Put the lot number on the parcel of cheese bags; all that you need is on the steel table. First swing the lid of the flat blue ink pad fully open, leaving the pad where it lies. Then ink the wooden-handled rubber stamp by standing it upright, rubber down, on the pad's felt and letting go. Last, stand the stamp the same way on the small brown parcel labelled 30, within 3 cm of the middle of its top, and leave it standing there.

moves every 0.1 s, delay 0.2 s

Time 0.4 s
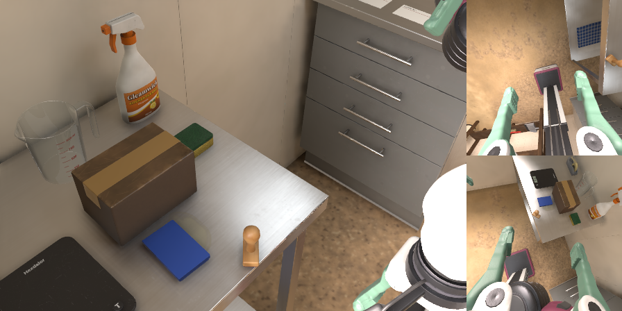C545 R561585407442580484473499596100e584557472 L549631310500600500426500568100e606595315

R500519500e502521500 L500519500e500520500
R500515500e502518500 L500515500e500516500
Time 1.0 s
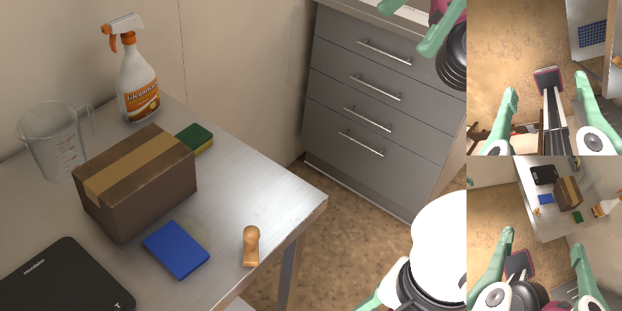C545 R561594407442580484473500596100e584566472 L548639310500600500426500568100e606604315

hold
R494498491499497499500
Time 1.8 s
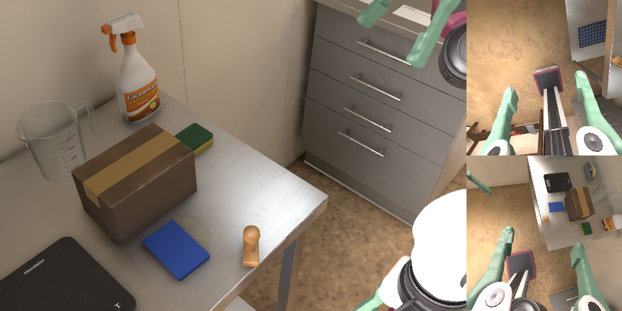C545 R550591393449582473459505591100e579560467 L549639310500600500426500568100e606604315

R460499463493487499500
R458502465492488499500
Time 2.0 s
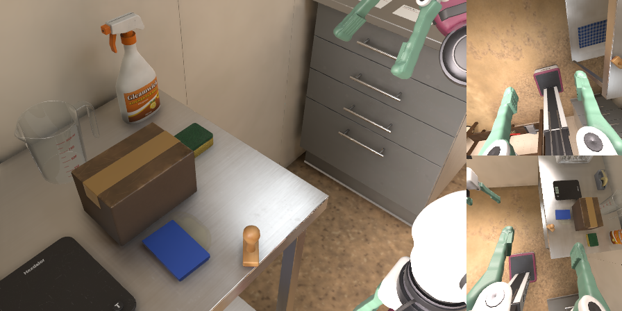C545 R542590384454582466451509587100e575558462 L548640310500600500426500568100e606604315

R456505468491488499460
R454508472490489500460
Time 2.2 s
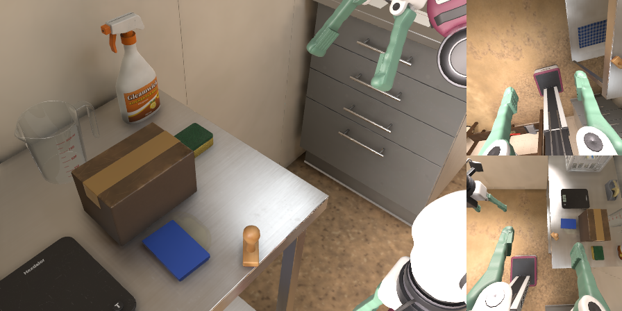C545 R533590376459581458443514581100e570556457 L548640310500600500426500568100e606604315

R452511476489490501460
R451515482488491502500 L500500500
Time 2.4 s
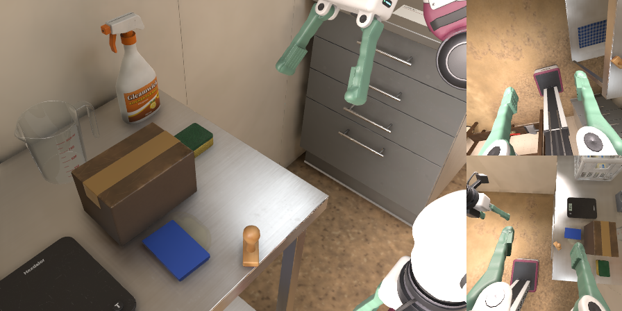C545 R523592369464578449436519575100e565557453 L549640310500600500426500568100e606604315

R451518489487492502500
R452520496487494502460
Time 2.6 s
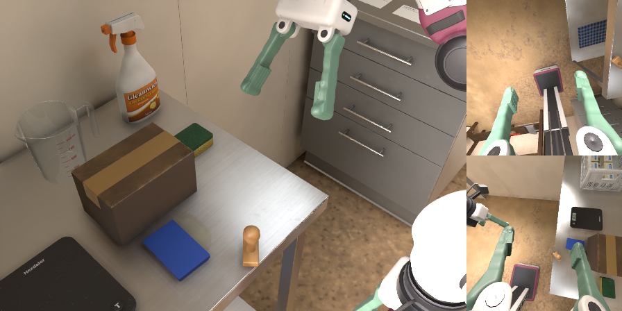C545 R512594364469574441431525568097e559559450 L548640310500600500426500568100e606604315

R454521502487497503460
R457521509488499504467
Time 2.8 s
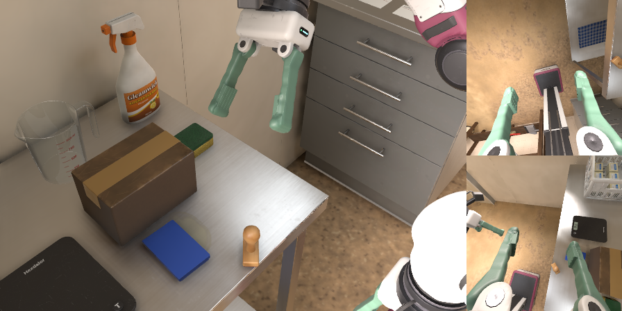C545 R502599362472568432427531561081e553563449 L548640310500600500426500568100e606603315

R460522516488501504500
R464524522488503504500
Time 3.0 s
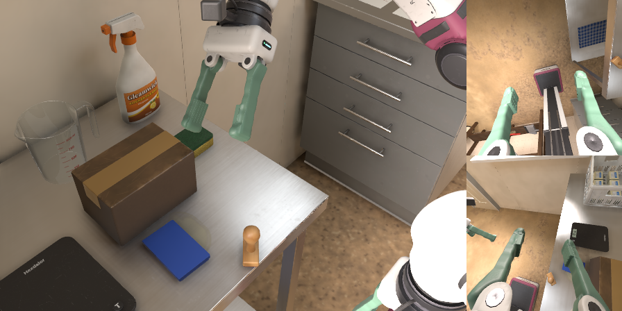C545 R492604363472561426425535556063e548568449 L548640310500600500426500568100e606603315

R467527526488505505500
R471530529488508506500
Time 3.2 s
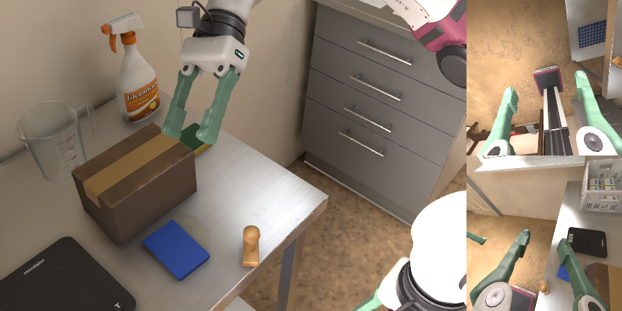C545 R483609367471553421424538554045e545574451 L548640310500600500426500568100e606603315

R476532530489511507500
R482533524491514508500
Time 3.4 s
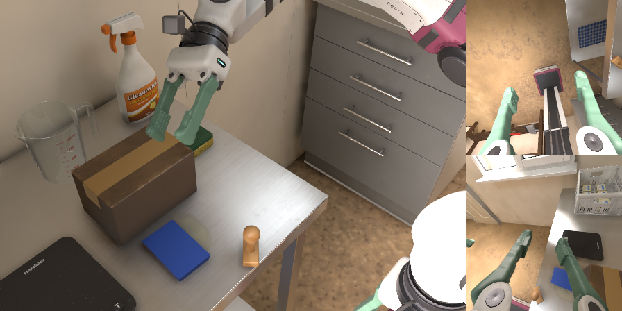C545 R476615373466545418425540553044e544580455 L548640310500600500426500568100e606603315

R487534516492516508500
R490535508495517507500
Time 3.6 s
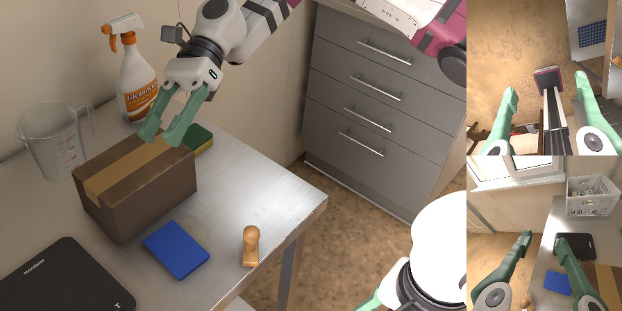C545 R472622380456536418428540556044e543590462 L548640310500600500426500568100e606603315

R490535501498517506500
R488532496500518505500
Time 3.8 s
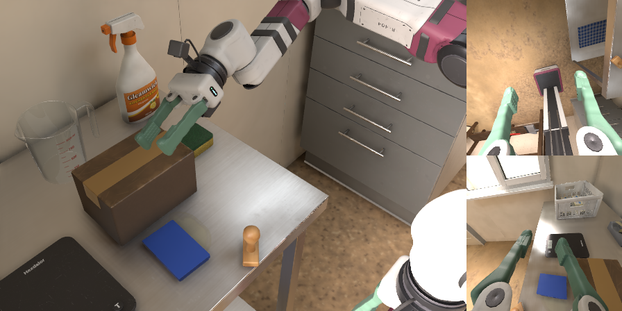C545 R469630383444529422433540563044e544605467 L548639310500600500426500568100e606603315

R486529493502519504500
R486528490504518502500
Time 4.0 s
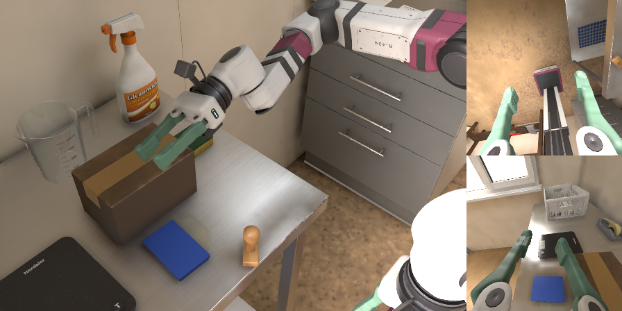C545 R467637383433525430440537571044e546624467 L548639310500600500426500568100e606603315

R488528488506518500500
R491527486507518498500
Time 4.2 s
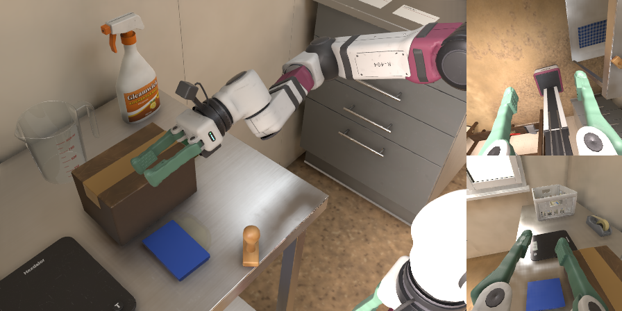C545 R463644382423525441450534579044e546641460 L548640310500600500426500568100e606603315

R492525485508517497500
R493524486510516495500
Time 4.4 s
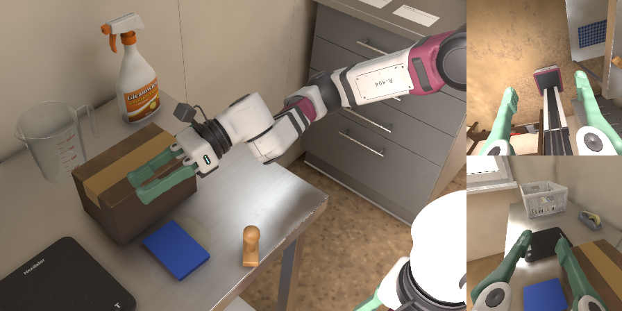C545 R461650379417528452461530587044e547653449 L548640310500600500426500568100e606603315

R495522488511515494500
R496520491511514493500
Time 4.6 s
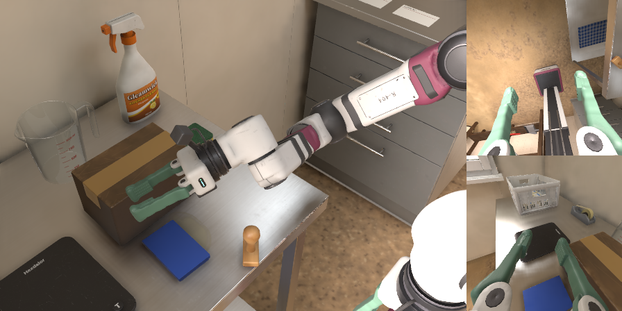C545 R459655375412533465473526593044e548661435 L548640310500600500426500568100e606603315

R497520494511514493500
R498518497511513492500
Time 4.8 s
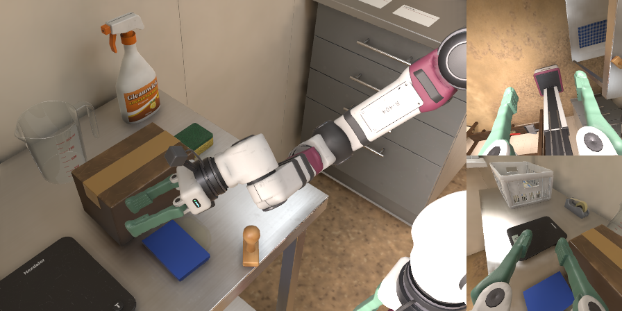C545 R458660373411540478484518597044e548664423 L548640310500600500426500568100e606603315

R498517499511513492500
R499516502512513492500
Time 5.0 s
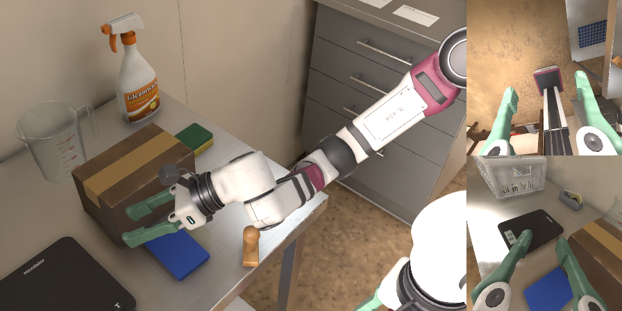C545 R457665371412546491495511599044e548664414 L548640310500600500426500568100e606603315

R501515503512512491500
R502514504511511490500
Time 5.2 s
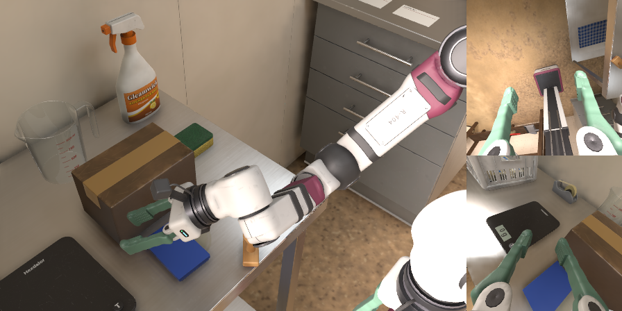C545 R457668371415552503505502600044e548663406 L548640310500600500426500568100e606603315

R503513506511511490500
R506513507512511490500
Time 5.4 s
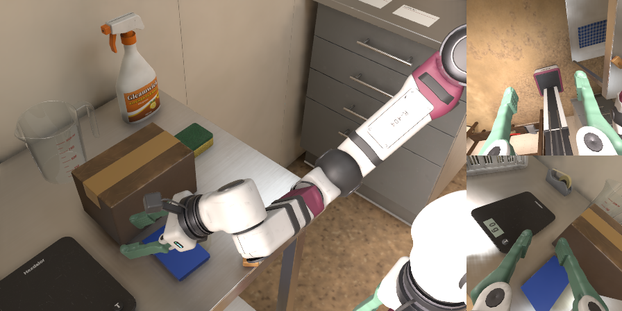C545 R457672372419557516514492599044e547660400 L548640310500600500426500568100e606603315

R507512508512511490500
R509510509511511490500
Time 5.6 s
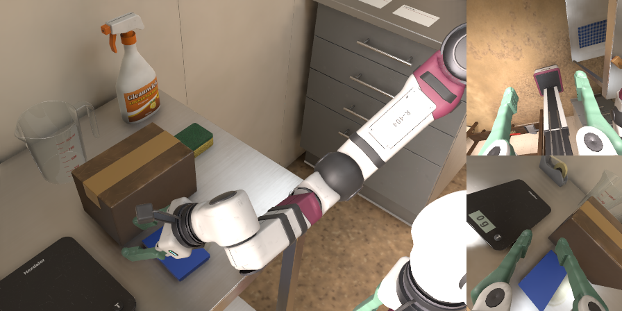C545 R458675374426561528521482596044e546657394 L548640310500600500426500568100e606603315

R511509510511510490500
R511507510510509492500
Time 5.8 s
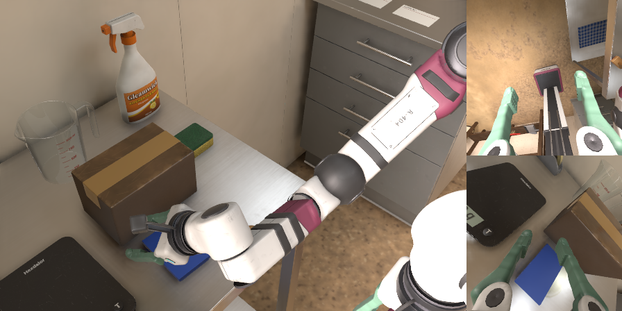C545 R459677376433563539527472592044e545653389 L548640310500600500426500568100e606603315

R509505508507507493500
R505503505504504496500
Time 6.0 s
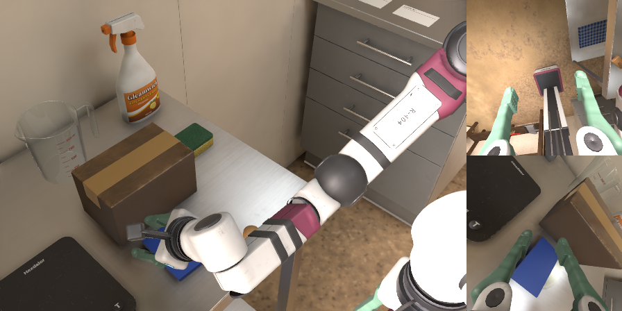C545 R462679378441564549532462587044e544649385 L548640310500600500426500568100e606603315

R502500502
hold
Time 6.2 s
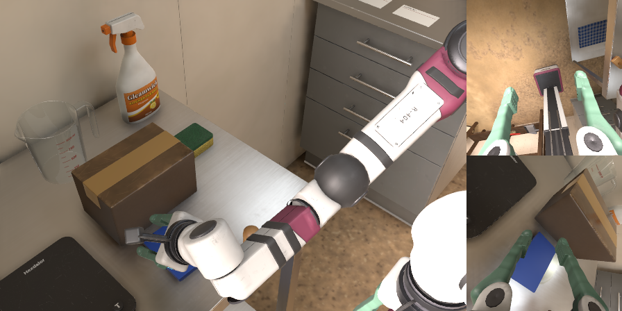C545 R463680379447564555534457584044e543646382 L548640310500600500426500568100e606603315

hold
R500507500
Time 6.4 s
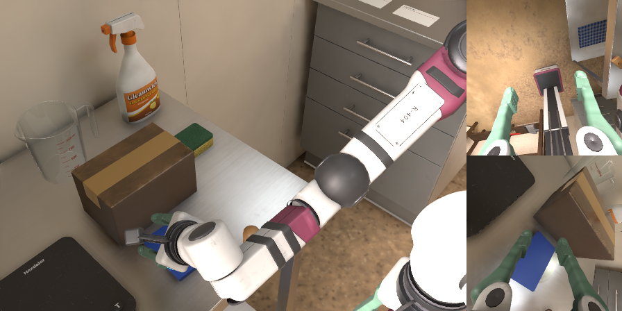C545 R463680380447564556534456583044e543645381 L548640310500600500426500568100e606603315

R500514500
R501518500
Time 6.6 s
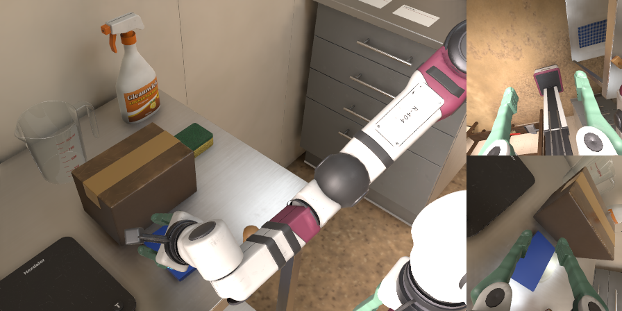C545 R463680380447564556534456583044e543645381 L548640310500600500426500568100e606603315

R501520501
R501518501
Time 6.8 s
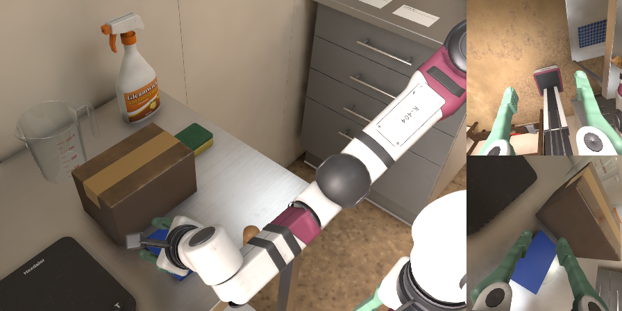C545 R464684380447564556534456583044e544645381 L548640310500600500426500568100e606603315

R501514501
R502509501
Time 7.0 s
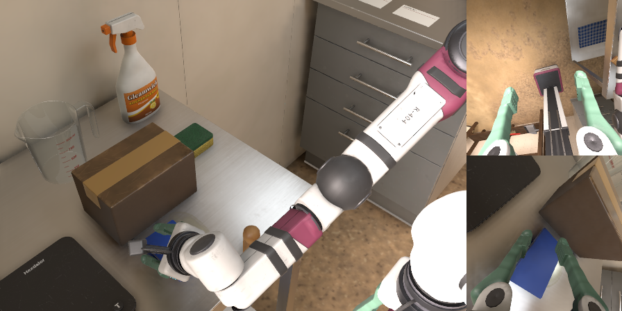C545 R464689380447564556534456583044e544645380 L548640310500600500426500568100e606603315

R503505502
R504502503
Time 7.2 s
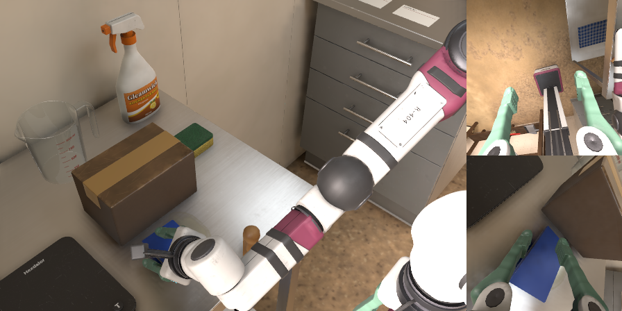C545 R464692380447564556534456583044e544644379 L548640310500600500426500568100e606603315

R503500503
R502499502500501499500
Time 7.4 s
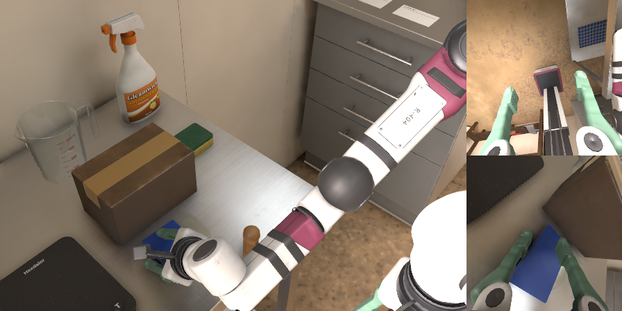C545 R465692380447564555534456583044e545646380 L548640310500600500426500568100e606603315

R502497502
R501494501500500500500
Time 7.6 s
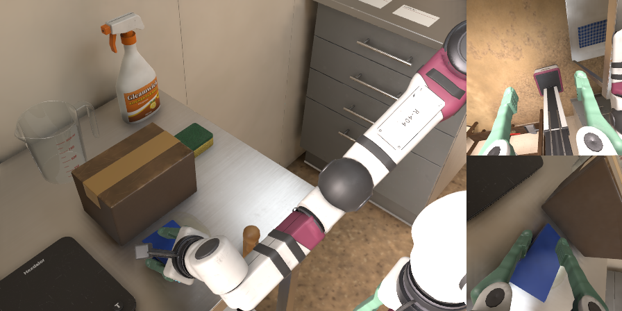C545 R465692381447564555534456583044e545648381 L548640310500600500426500568100e606603315

R501492501
R502489502
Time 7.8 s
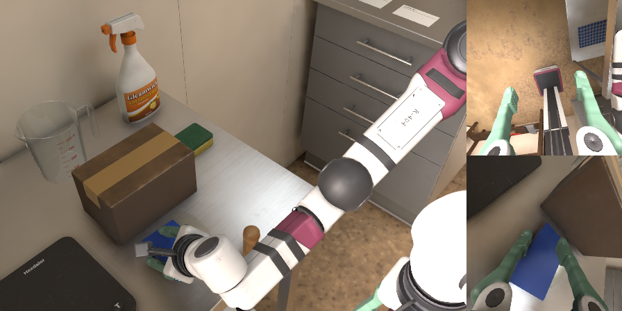C545 R466691381448565556534456583044e545648381 L548640310500600500426500568100e606603315

R503487503
R504485504
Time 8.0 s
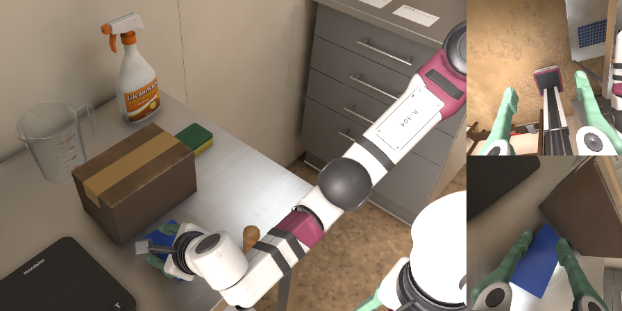C545 R466689381447564555534456583044e545649383 L548640310500600500426500568100e606603315

R505484506
R507484508
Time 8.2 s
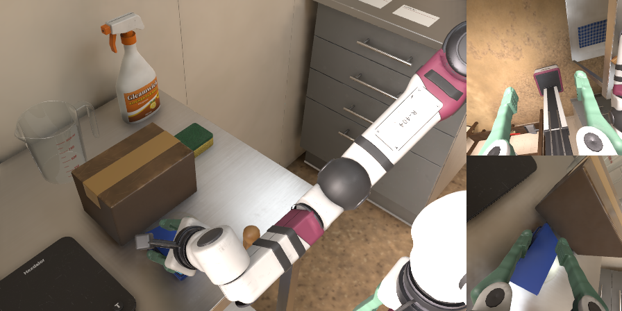C545 R466686382447565555534456583044e546651384 L548640310500600500426500568100e606603315

R509484509
R511485510
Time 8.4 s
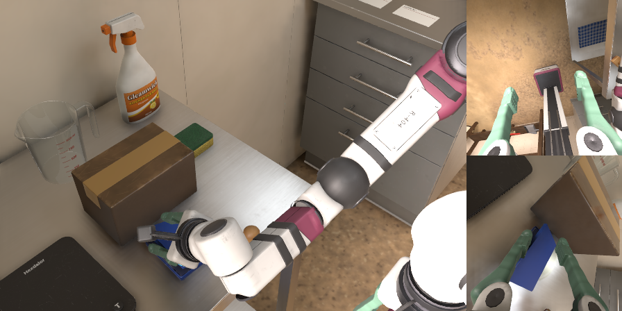C545 R468683383447564555534456583044e546653386 L548640310500600500426500568100e606603315

R512486511
R513489513
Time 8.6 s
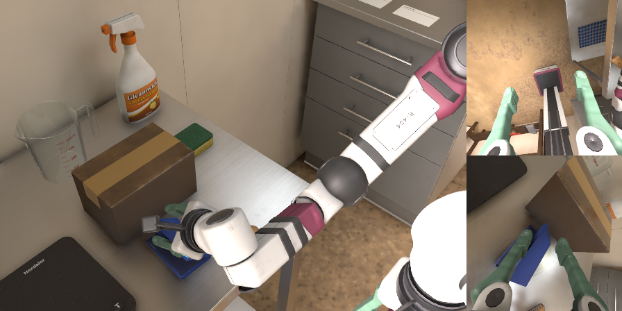C545 R470679385447565555534457583044e546655389 L548640310500600500426500568100e606603315

R514492514
R516496516
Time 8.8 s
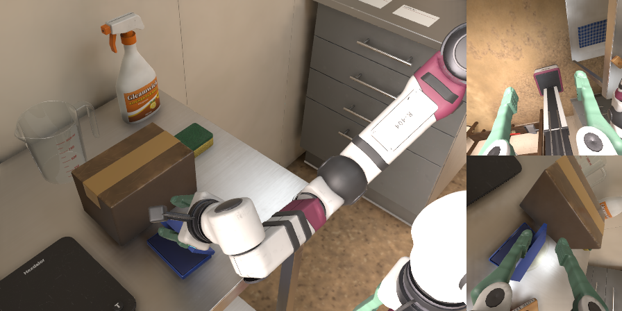C545 R473676388447564555534457583044e547657392 L548640310500600500426500568100e606603315

R517501517
R516506516
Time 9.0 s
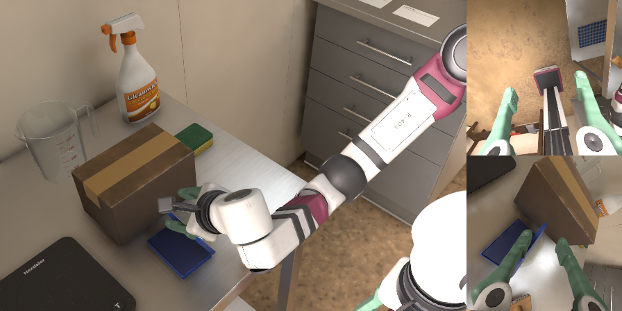C545 R476675391447564555534457583044e548660396 L548640310500600500426500568100e606603315

R515509514
R514510513
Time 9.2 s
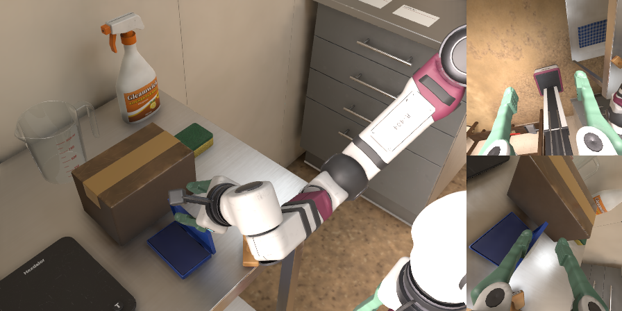C545 R480675395447564555534457583044e550663399 L548640310500600500426500568100e606603315

R513510513
R513510512
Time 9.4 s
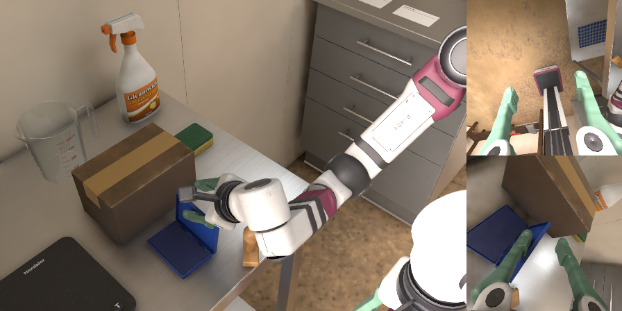C545 R483678398447564555534456583044e553666403 L548640310500600500426500568100e606603315

R512509510499500500512
R508503506496498501500
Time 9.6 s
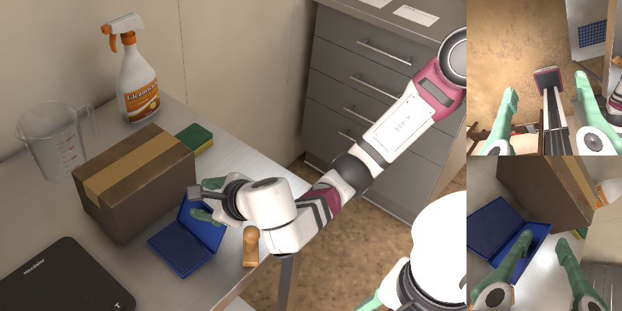C545 R486680401447564555534456583044e555669406 L548640310500600500426500568100e606603315

R504496501492496503500
R505491496488493505500
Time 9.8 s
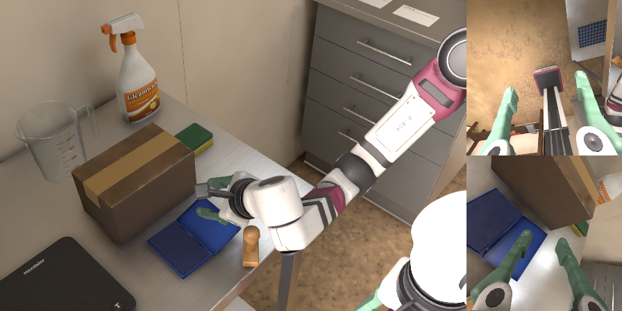C545 R488682402447565554534458584044e558671409 L548640310500600500426500568100e606603315

R508488491486492505500
R513487484486492505500
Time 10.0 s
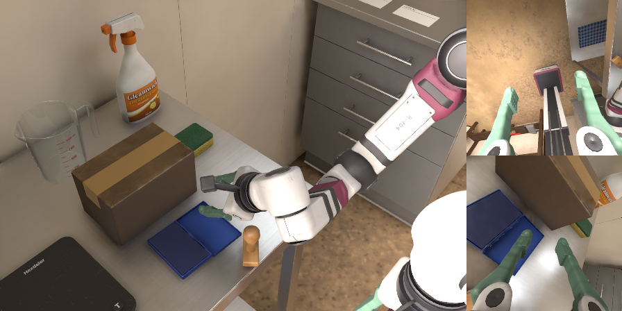C545 R489680402442567547531465588045e559672412 L548640310500600500426500568100e606603315

R518487476486492506500
R523487468486492505500
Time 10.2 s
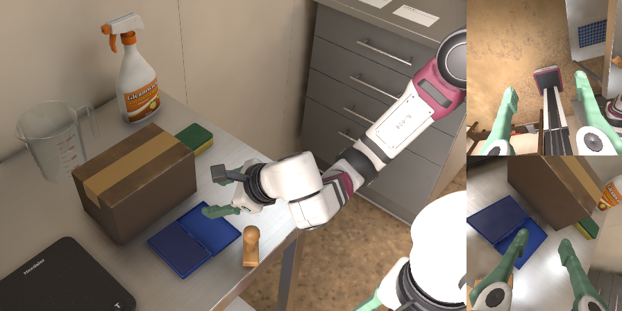C545 R491677400437569535527477594056e560673415 L548640310500600500426500568100e606603315

R525488465488493504500
R520491470492495503500
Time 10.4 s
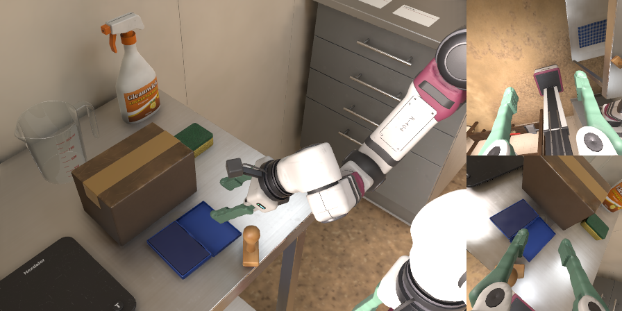C545 R496674394432569523521488597056e564675414 L548640310500600500426500568100e606603315

R513494479495497502500
R506497490
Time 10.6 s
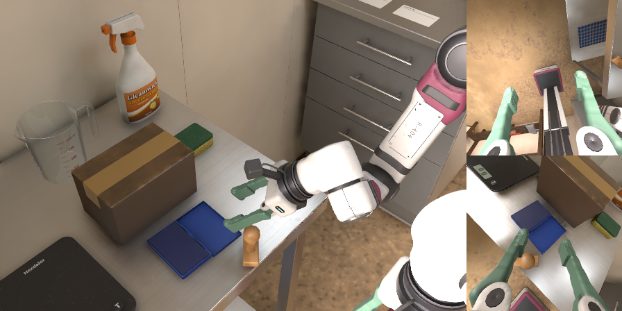C545 R501672386429569514516497599056e569677409 L549640310500600500426500568100e606603315

hold
hold
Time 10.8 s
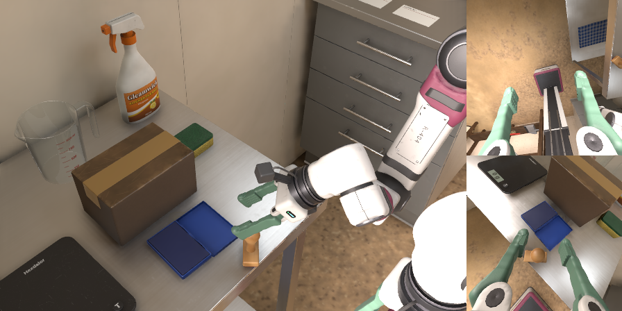C545 R503671382428568511515500599056e573678404 L549640310500600500426500568100e606603315

hold
R501508500
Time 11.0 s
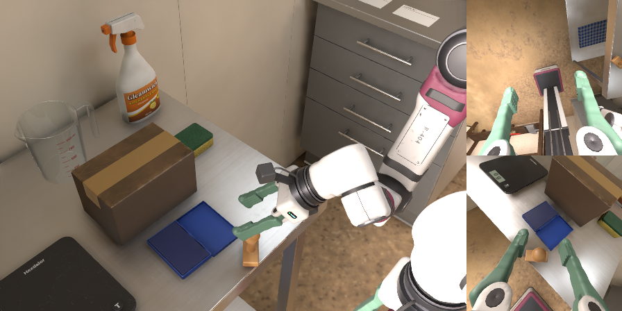C545 R503671382428568511515500599056e574677403 L548640310500600500426500568100e606603315

R503516499
R504523499
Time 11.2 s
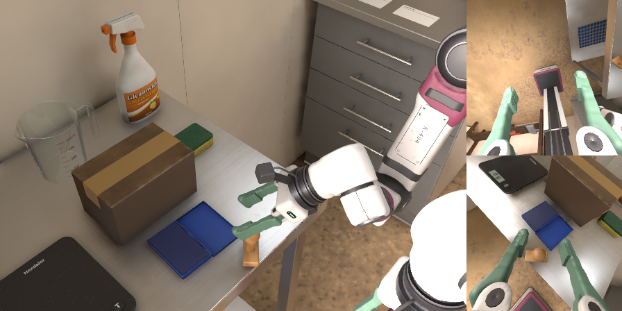C545 R503671382428568511515500599056e574677403 L548640310500600500426500568100e606603315

R504526500
R503523500
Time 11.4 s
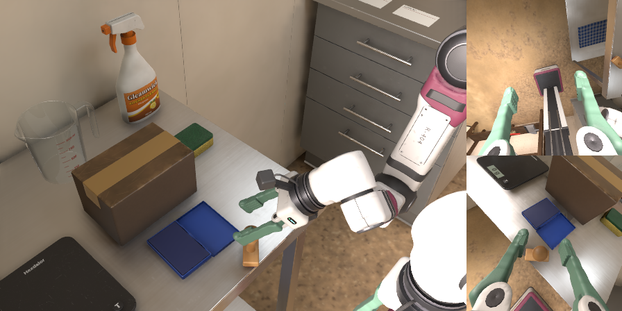C545 R504675382428568511515500599056e576679404 L548640310500600500426500568100e606603315

R503517500500500500464
R502510500
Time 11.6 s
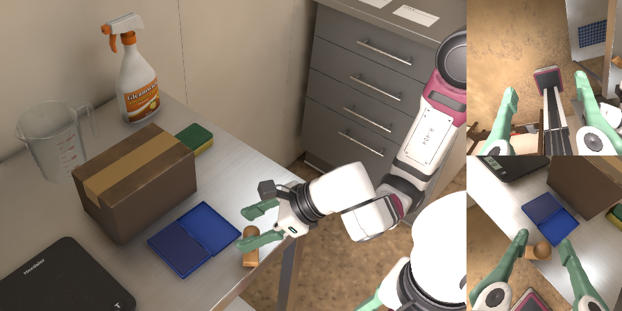C545 R505681382428569511515500599056e581680405 L549640310500600500426500568100e606603315

hold
R500501500
